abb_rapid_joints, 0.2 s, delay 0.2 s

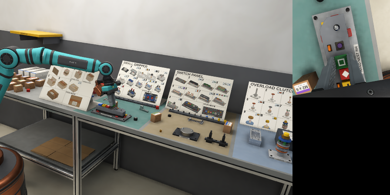R joints 58 21 76 -8 70 -149, 489 -745 82, 1 -25 -97, -100 -5 0, 23. Base. Camera -656 -1514 601, 86 40 -32, 45 -89 9
MoveAbsJ [58.3,21.1,76.3,-7.5,69.6,-149.1], vmax, fine, tool0;
g_MoveTo 22.8;
Set_base [0.0,0.0,0.0];

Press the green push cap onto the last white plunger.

MoveAbsJ [58.3,21.1,77.0,-7.5,69.1,-149.0], vmax, fine, tool0;
g_MoveTo 0.0;
Set_base [-0.1,0.1,0.0];
